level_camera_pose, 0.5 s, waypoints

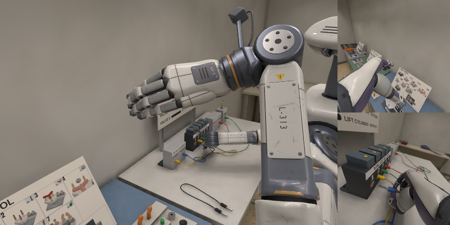R 210 734 1273, -24 88 41, 58 -21 79, 1, tips 18 35 106, 18 58 108, 7 45 63, -10 43 56, -22 42 51. L -19 159 458, -51 67 54, 83 24 50, 96, tips 15 12 123, 21 -106 124, 4 -106 125, -13 -107 122, -28 -104 102. Base. Camera 773, 0 37 93, 100 1 0
R552684568476588541558479579001t500500500i500500500m500500500r500500500l500500500 L495540365449567554583524550096t500500500i500500500m500500500r500500500l500500500 B500500500

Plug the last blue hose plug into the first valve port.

R551685569476588541558479579000t501504498i501496498m500500501 L496539365449567554583524550096
